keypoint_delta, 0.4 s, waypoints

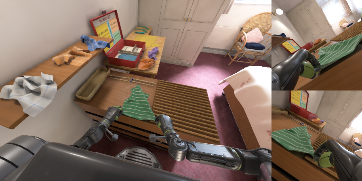R 137 578 224, -20 92 35, 18 -31 93, 0, tips 15 45 122, 21 56 125, 4 56 124, -13 52 122, -28 54 109. L -105 594 297, 31 81 50, -29 58 -76, 0, tips 15 -39 123, 20 -53 125, 4 -53 124, -13 -49 121, -28 -51 109. Base. Head 12 50. Camera 1317, 0 77 64, 100 0 0

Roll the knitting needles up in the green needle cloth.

R495470506509501502510500502t502510496i500492497m500498499r500500500l500500500 L502454522495512473496516476t502491497i500506498m500501500r500500500l500501500 B500500500 E499500
